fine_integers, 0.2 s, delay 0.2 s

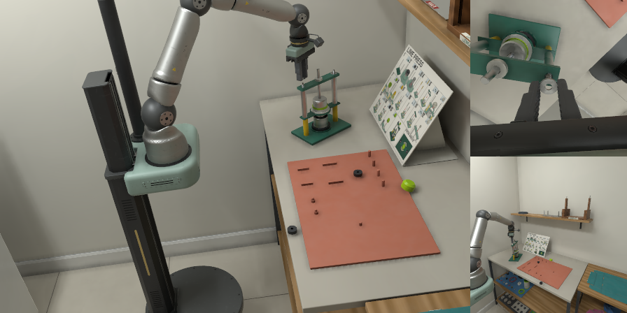R 548 185 264, 0 0 -100, -70 -71 1, 22. Base. Camera 310 -1575 1086, -2 84 -54, 99 -6 -13
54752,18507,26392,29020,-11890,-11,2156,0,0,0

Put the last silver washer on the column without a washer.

54758,18481,25403,29021,-11896,-13,1488,0,-14,0
